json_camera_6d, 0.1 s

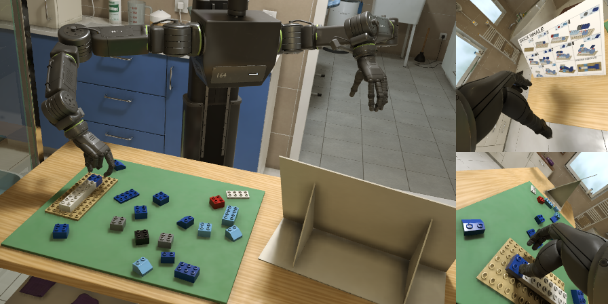R -356 50 1280, -9 88 47, 96 20 -19, 37, tips 12 13 104, 20 64 106, 6 63 105, -8 34 48, -18 35 44. L 369 -141 1267, -9 88 47, -35 -47 81, 81, tips 13 10 103, 18 -89 104, 3 -90 105, -11 -90 102, -24 -88 86. Base. Camera 742, 9 -88 -47
{"right": {"position": [-0.356, 0.050, 1.280], "rotation": [0.257, -0.441, 0.860, 0.963, 0.196, -0.187], "gripper": 0.037, "thumb": [0.012, 0.013, 0.104], "index": [0.020, 0.064, 0.106], "middle": [0.006, 0.063, 0.105], "ring": [-0.008, 0.034, 0.048], "little": [-0.018, 0.035, 0.044]}, "left": {"position": [0.369, -0.141, 1.267], "rotation": [-0.931, 0.093, -0.353, -0.353, -0.472, 0.807], "gripper": 0.081, "thumb": [0.013, 0.010, 0.103], "index": [0.018, -0.089, 0.104], "middle": [0.003, -0.090, 0.105], "ring": [-0.011, -0.090, 0.102], "little": [-0.024, -0.088, 0.086]}, "base": [0.000, 0.000, 0.000]}

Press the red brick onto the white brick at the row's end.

{"right": {"position": [-0.295, 0.049, 1.270], "rotation": [0.114, -0.423, 0.899, 0.989, 0.130, -0.064], "gripper": 0.053, "thumb": [0.013, 0.006, 0.104], "index": [0.020, 0.072, 0.106], "middle": [0.006, 0.071, 0.105], "ring": [-0.008, 0.034, 0.054], "little": [-0.018, 0.034, 0.047]}, "left": {"position": [0.369, -0.141, 1.267], "rotation": [-0.931, 0.091, -0.354, -0.353, -0.473, 0.807], "gripper": 0.081, "thumb": [0.013, 0.010, 0.103], "index": [0.018, -0.089, 0.104], "middle": [0.003, -0.090, 0.105], "ring": [-0.011, -0.090, 0.102], "little": [-0.024, -0.088, 0.086]}, "base": [0.000, 0.000, 0.000]}
